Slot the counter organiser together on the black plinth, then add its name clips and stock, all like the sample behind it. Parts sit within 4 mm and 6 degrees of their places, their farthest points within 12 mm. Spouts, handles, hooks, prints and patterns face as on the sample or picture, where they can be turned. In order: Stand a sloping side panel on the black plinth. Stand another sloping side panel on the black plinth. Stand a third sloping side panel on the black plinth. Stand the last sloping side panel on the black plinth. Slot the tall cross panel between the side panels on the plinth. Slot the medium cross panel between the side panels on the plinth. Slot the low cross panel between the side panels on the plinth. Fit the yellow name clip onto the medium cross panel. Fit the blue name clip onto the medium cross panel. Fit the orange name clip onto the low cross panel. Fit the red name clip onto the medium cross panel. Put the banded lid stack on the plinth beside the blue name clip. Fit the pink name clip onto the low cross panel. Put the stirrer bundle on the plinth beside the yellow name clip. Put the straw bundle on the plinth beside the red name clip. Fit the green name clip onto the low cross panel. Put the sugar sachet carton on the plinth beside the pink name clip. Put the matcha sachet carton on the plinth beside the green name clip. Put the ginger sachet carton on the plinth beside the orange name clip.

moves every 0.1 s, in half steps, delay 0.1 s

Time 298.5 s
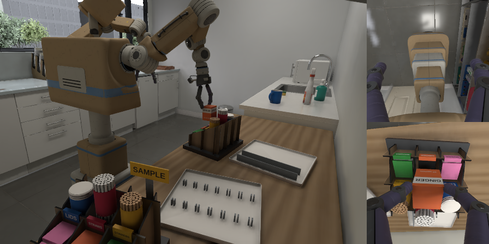C519 R531567515514598489562500578045t500469646i500531646e518468477 L446550588500600500585500447126t500575646i500426647e390471591

R494534497
R498536496498500498500
R501536494
R500534496
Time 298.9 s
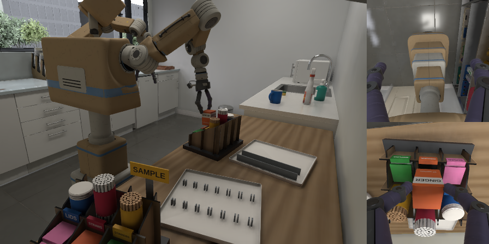C519 R531575515515598488562500578045t500469646i500531646e521471481 L446550588500600500585500447126t500575646i500426647e390471591

R498534496
R498536498
R498538498
R498540500
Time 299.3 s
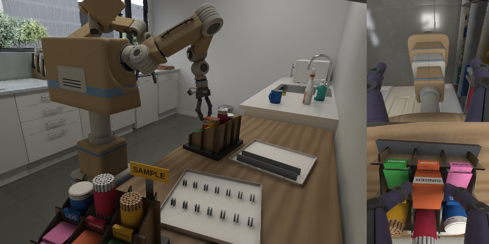C519 R531583514515598487562500578045t500469646i500531646e524476485 L446550588500600500585500447126t500575646i500426647e390470591

R498536500
R496524500
R494512499
R496502500
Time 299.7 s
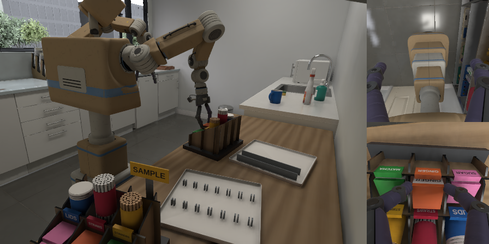C519 R531592514515598487562500578045t500469646i500531646e527481488 L446550588500600500585500447126t500575646i500426647e390470591

hold
hold
Rt500505499i500493499
Rt500499500i500499500
Rt500498500i500502500
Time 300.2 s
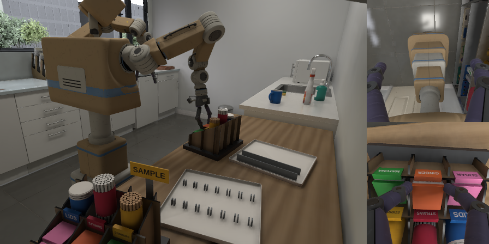C519 R531592514515598488562500578046t500469646i500531646e527482489 L446550588500600500585500447126t500575646i500426647e390470591

Rt500496500i500504500
hold
hold
Ri500501500
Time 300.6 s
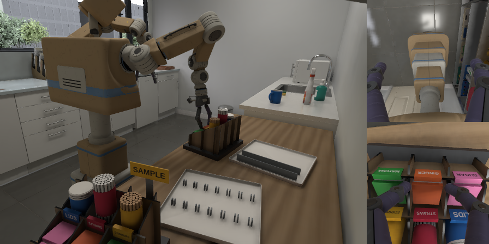C519 R531592514515598488562500578053t500465646i500534647e527482489 L446550588500600500585500447126t500575646i500426647e390470591

hold
hold
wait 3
R492494503t500512500i500488500
R487492507
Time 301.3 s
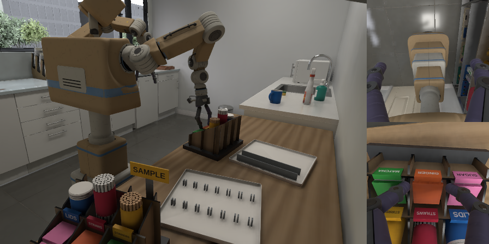C519 R531592514515598488562500578054t500465646i500535647e527482489 L446550588500600500585500447126t500575646i500426647e390470591

R487492507t500511500i500488500
R487494507t500503499i500495499
Rt500502500i500497500
Rt500503499i500496499
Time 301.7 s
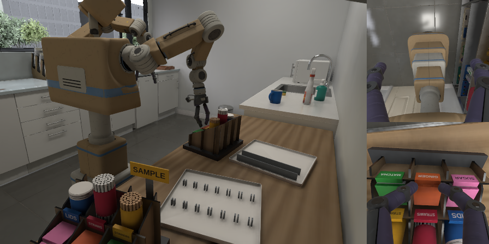C519 R529591516515598488562500578030t500477646i500523646e526481491 L446550588500600500585500447126t500575646i500426647e390470591

Rt500499500i500501500
Rt500503499i500495499
R498500498t500500501i500501501
R500504498
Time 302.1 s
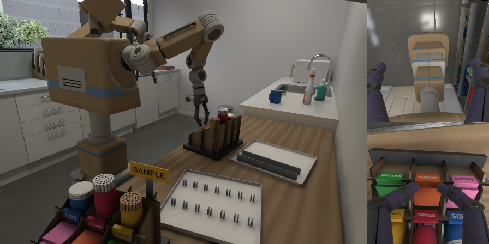C519 R529591516515598488562500578026t500478645i500520646e526481491 L446550588500600500585500447126t500575646i500426647e390470591

R502504496
R503500494
R503498494
R503498494
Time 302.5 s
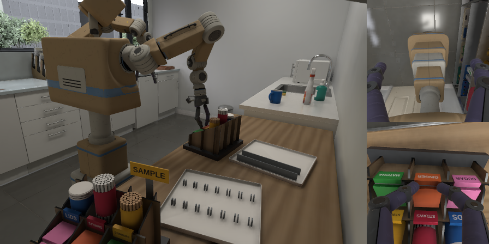C519 R530593515515598488562500578027t500478646i500522647e527482490 L446550588500600500585500447126t500575646i500426647e390470591

hold
R498496498
R496486500
R496474500
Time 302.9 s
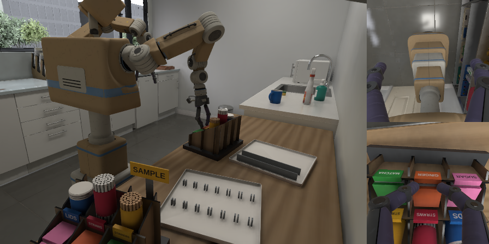C519 R530592515515598488562500578027t500478646i500522647e527482490 L446550588500600500585500447126t500575646i500426647e390471591

R496464500
R496462500
R496474500
hold
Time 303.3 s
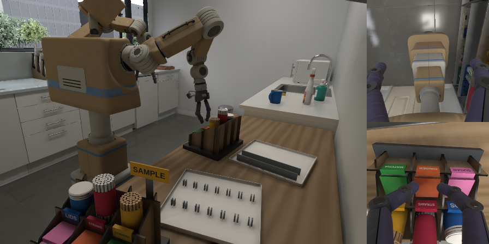C519 R530586515515598488562500578027t500478646i500522647e525478487 L446550588500600500585500447126t500575646i500426647e390470591

hold
hold
hold
R496476502504500502500t500495500i500505500
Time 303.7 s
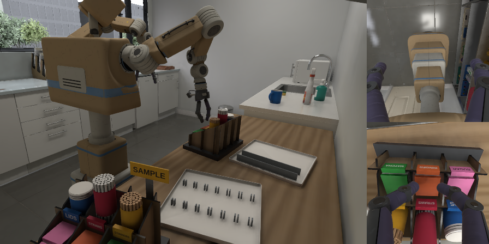C519 R530585515515598488562500578027t500478646i500522647e525477486 L446550588500600500585500447126t500575646i500426647e390471591

R494450501505500505500t500483500i500517500
R492426501507500509500t500479500i500521500
R494408501509502513500
R494400503510502515500
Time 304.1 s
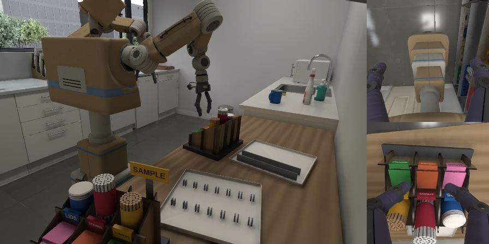C519 R529573516510599493562499578059t500461647i500537647e522473478 L446550588500600500585500447126t500575646i500426647e390470591

R494404503511500513500
R494422503509500511500
R494444501505502507500
R496470500502502504500
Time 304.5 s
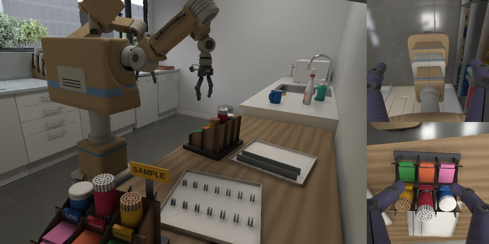C519 R528555517501600500563499578070t500457646i500543647e516468466 L446550588500600500585500447126t500575646i500426647e390471591

hold
hold
hold
hold
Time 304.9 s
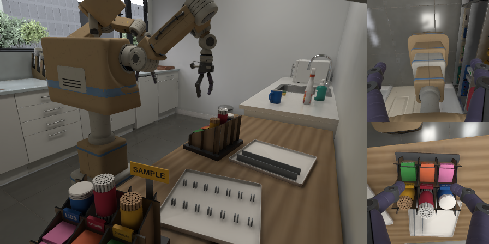C519 R528553517500600501563500577070t500457646i500543647e515467465 L446550588500600500585500447126t500575646i500426647e390471591

R496496500
hold
hold
hold
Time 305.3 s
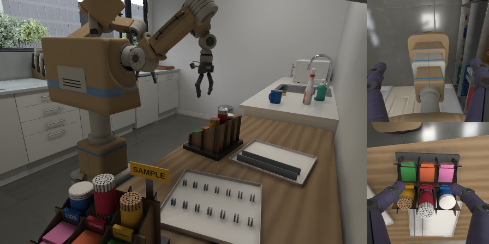C519 R528553517500600501563500577070t500457646i500543647e515467465 L446550588500600500585500447126t500575646i500426647e390471591

hold
hold
hold
hold
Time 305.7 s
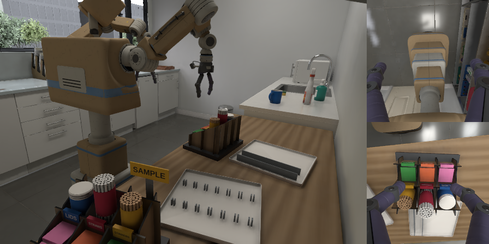C519 R528553517500600501563500577070t500457646i500543647e515467465 L446550588500600500585500447126t500575646i500426647e390471591

done
